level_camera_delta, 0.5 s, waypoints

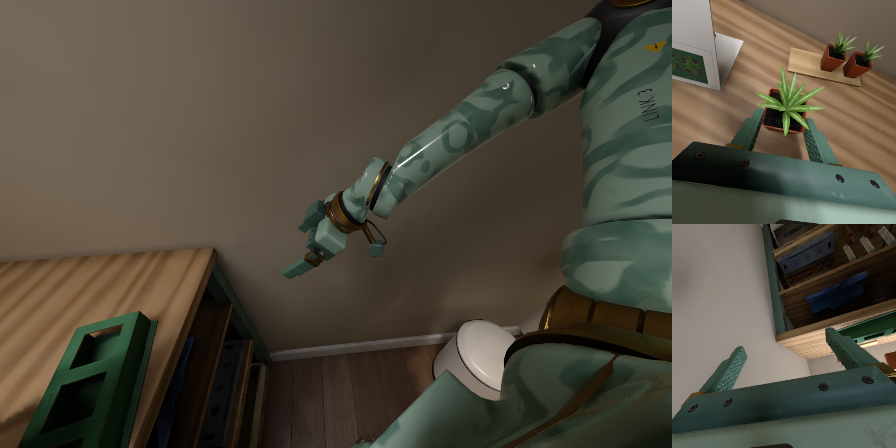R -75 335 299, -68 72 9, -12 1 -99, 110. L -467 273 -20, -67 71 -24, -35 -2 94, 55. Base. Camera 431, 0 67 74, 100 0 0

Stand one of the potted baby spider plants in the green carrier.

R500500500 L628517513499501499497 B500500500
